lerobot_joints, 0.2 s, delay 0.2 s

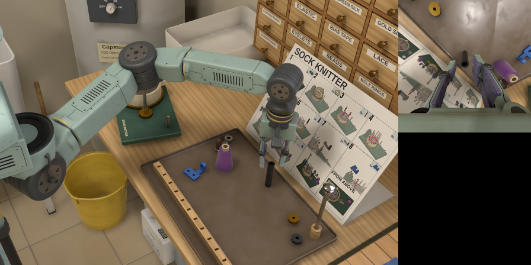R joints -29 103 85 82 78 96 74, 788 -127 107, 0 0 -100, -78 62 0, 35. Torso joints 607. Base. Camera 195 -811 1016, 35 64 -68, 88 -47 2
{"j1.pos": -29.2, "j2.pos": 102.6, "j3.pos": 85.3, "j4.pos": 82.1, "j5.pos": 78.4, "j6.pos": 96.3, "j7.pos": 74.4, "grip.pos": 29, "t1.pos": 606.6, "forward.pos": 0.0, "left.pos": 0.0, "turn_left.pos": 0.0}

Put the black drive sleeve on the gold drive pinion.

{"j1.pos": -29.6, "j2.pos": 100.7, "j3.pos": 86.8, "j4.pos": 83.4, "j5.pos": 80.0, "j6.pos": 94.3, "j7.pos": 73.9, "grip.pos": 29, "t1.pos": 606.6, "forward.pos": 0.0, "left.pos": 0.0, "turn_left.pos": 0.0}
